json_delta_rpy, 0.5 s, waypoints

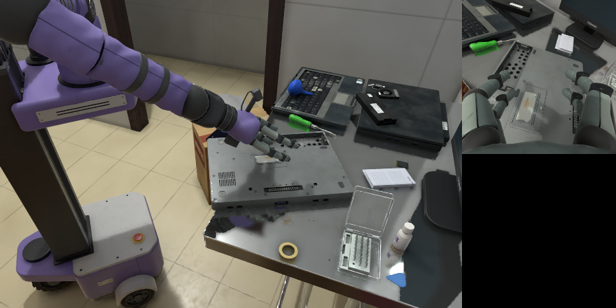R 449 -384 795, 81 -16 -57, -5 -98 21, 90, tips 18 -55 147, 18 51 147, -18 50 147, -18 -50 147. Camera 86 -946 1311, 30 71 -64, 92 -39 -1

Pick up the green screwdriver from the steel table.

{"arm": {"position": {"x": 20.7, "y": 15.5, "z": 8.0}, "rotation": {"roll": -7.7, "pitch": 15.9, "yaw": 12.2}, "grip": 0.43, "thumb": {"thumb_x": 0.0, "thumb_y": 15.7, "thumb_z": 0.0}, "index": {"index_x": 0.0, "index_y": -22.0, "index_z": 0.0}, "middle": {"middle_x": 0.0, "middle_y": -22.8, "middle_z": 0.0}, "ring": {"ring_x": 0.0, "ring_y": 22.5, "ring_z": 0.0}}}
